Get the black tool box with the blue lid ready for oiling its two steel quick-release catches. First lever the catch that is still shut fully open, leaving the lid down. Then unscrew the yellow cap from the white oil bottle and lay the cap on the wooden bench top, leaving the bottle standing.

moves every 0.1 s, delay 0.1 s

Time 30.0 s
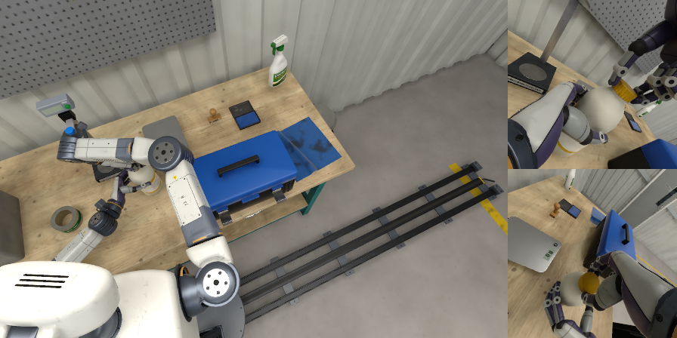C564 R387729363500600500596500530037t515520624i524573625m506572625r490540565l479539558e442668338 L387751363579521558559500419080t516500625i521405625m504404625r487405622l473408608e317742248

R501500499500493500500t505547479i497474492m500475490r500500497 L499503500
R501500499500488500500l500500498 L499505500
R501500500500486500500m499476490r500500497l500500498e509500504
R500500500500485500500
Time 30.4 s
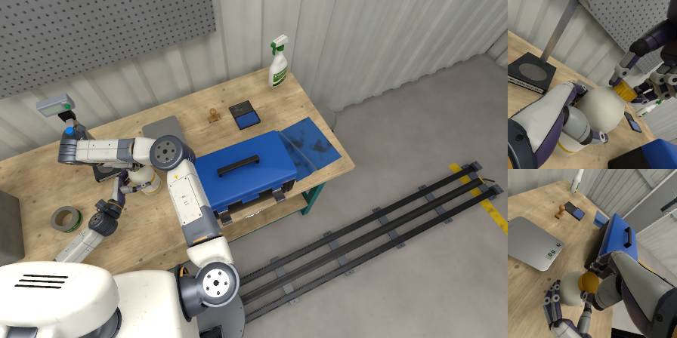C564 R388729363500600500593500538036t519521624i523573625m506571625r491540561l479539555e443667339 L387751363579521558559501419080t517500625i521405625m504404625r487405622l473408608e317743248

R500500500500484500500t499547478r500501497l500501498 Lt500446489
R500500500500483500500e509488502
R500500500500482500500
R500500500500482500500t493546479i499472491m502479491r499501499l500501498
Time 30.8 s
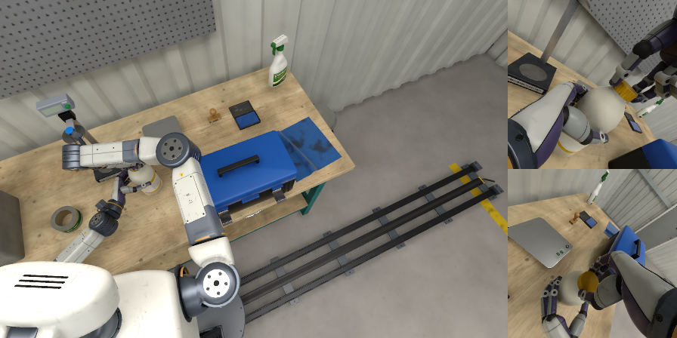C564 R388729363500600500582500557034t524522624i522574625m503569625r491541558l479540553e447666340 L387751363579521558559501420080t517500625i521405625m504404625r487405622l473408608e318743248

R501500500500483500500
R500500501500482500500t489546479r499501499l500501499
R500500501500482500500t486546478m501482492r500501499
R500500500500481500500 Lt498447489m501516499r501508500
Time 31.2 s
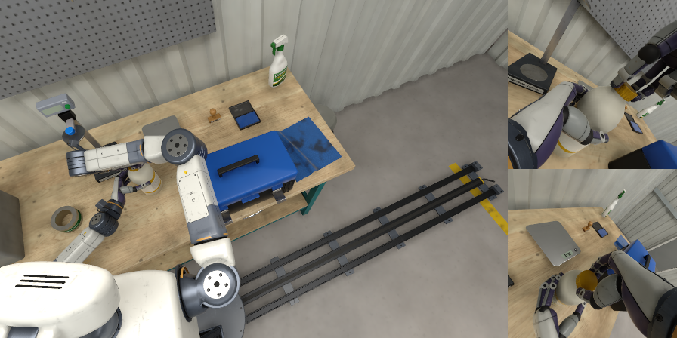C564 R388729362500600500569500572033t529522624i522573625m504567624r490542557l478541551e452663341 L387751363578521559560501420080t517500625i521405625m504404625r487405622l473408608e318743248

R500500501500481500500t483546478r500501499
R499500501500481500500
R499500501499481501500e515492502 Lt497447489i500531499r501509501
R499500501499480501500
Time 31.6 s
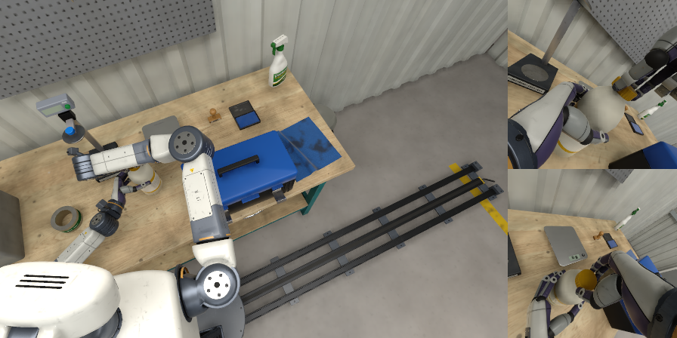C564 R389729362501600501548499588032t530523623i521574625m504565624r490543556l478541551e457661342 L387751363577521560561501421080t518500625i521405625m504404625r488405621l473408608e318743247

R499500501500479501500
R499500501500483500500
hold
Rt495545479i498473491m501478489
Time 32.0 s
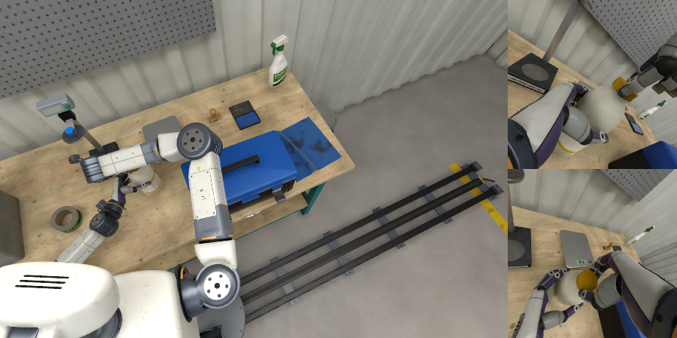C564 R389729363500600501525499597034t515523624i523574625m505570625r490543556l478541551e462659343 L387751363578520559561500420080t516500625i522405625m505404625r488405621l473408608e318743247

Rt504542481i497475492m500475489
Rt509541482
R502500499499492500500t512535488i495482495m498479492
R501499500498478500500t513530491i495485496m498482494
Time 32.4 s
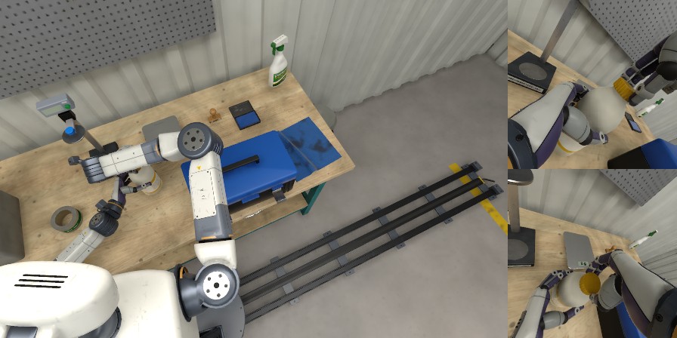C564 R388729363500600501522499597030t499525621i528569625m508572625r490543556l478541551e463659343 L387751363579520558559500419081t516501624i523406625m505404625r489405621l473408608e318743248

R501499501498465500500t513527493i495487497m499484495e534498503
R501500501499455500500t512526493
R500500500499449500500t510525494i497487497m499485495e542499500
R498500499499448500500t509525494m499487496
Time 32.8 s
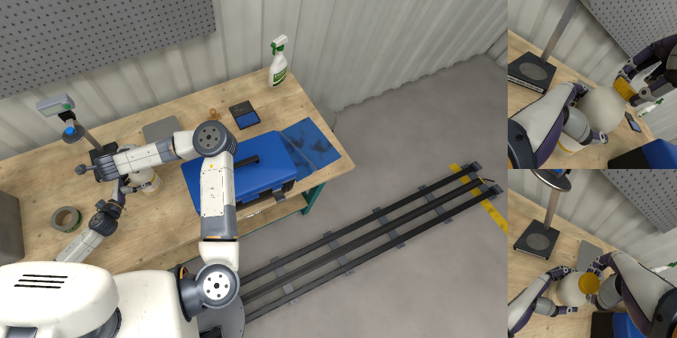C564 R388728363500600501477499597034t507522623i525572625m507571625r490543556l478541551e475659344 L387751363579520558559500419080t516500624i522406625m505404625r489405621l473408608e317742248

R498500498499451500500t508524494e531503498
R498500498499457501500t507524494i497487497m500488496e523498497
R499501499499461501500t507523494
R499501499499463500500t507523494m500489496 L500504502
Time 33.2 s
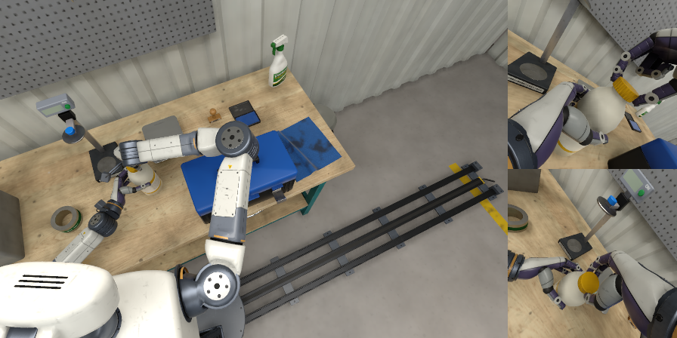C564 R388728363501600501420500560035t511521624i525572626m506571625r490543556l478541551e487659343 L387751362579520558559500419080t516501624i522406625m505405625r489405621l473408608e317742247

R500501499498465500500
R500501499498465500500e501521503
R500501499498463500500t506523495
R500501499499460500500m501490497
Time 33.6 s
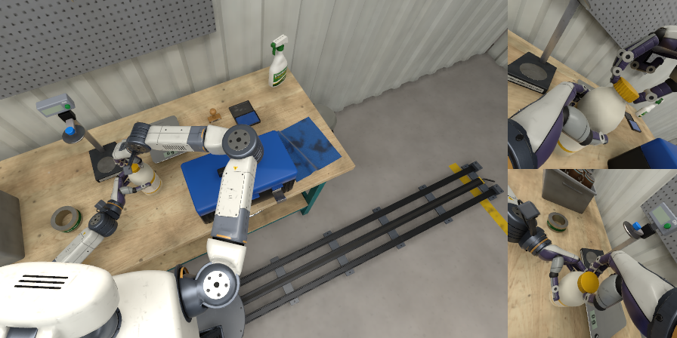C564 R388728363500600501401500513036t513521624i524573626m506571625r490543556l478541551e490664343 L387751362579520558559500419080t515501624i523406625m505405625r489405621l473408608e317742247

R500501498499457500500
R500501498498453500500e467521504
R500501498498449499500 Lt501445489i498528499
R500501499499447499500t506523494
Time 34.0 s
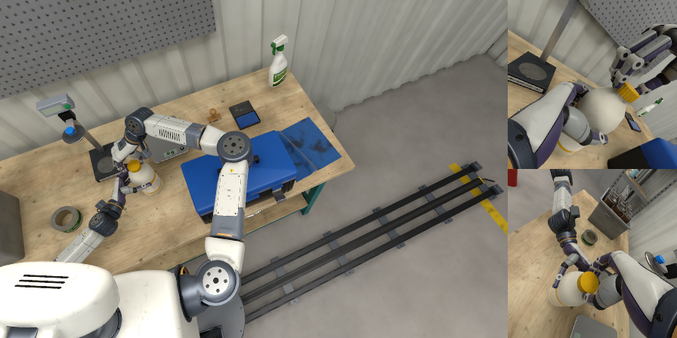C564 R388728363500600501411500454036t514520625i524573626m506570625r490543556l478541551e482675345 L388751362579520558559500419080t515501624i523406625m505405625r489405621l473408608e317743247

R501501499499446499500e441505496
R502501499498446499500
R502500499499448499500
R502500499499451498500e444494483
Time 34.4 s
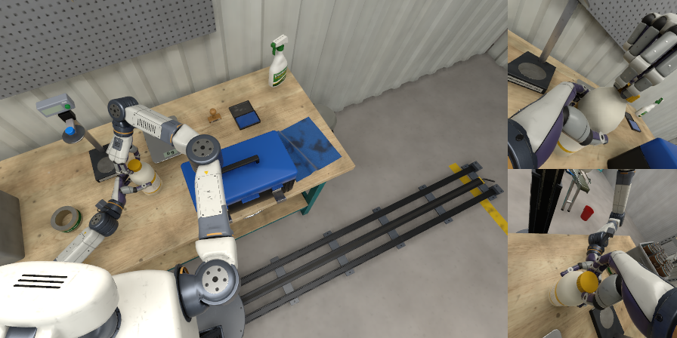C564 R387728363499600501467501405036t516520625i524573626m506570625r490543556l478541551e459678344 L388751363579520558559500419080t516501624i523406625m505405625r489405621l473408608e318742248

R502501500500456498500
R502501500500460498500e459484482 Le499500499
R503500501500465498500e466477484
R503499502500476498500e476481487
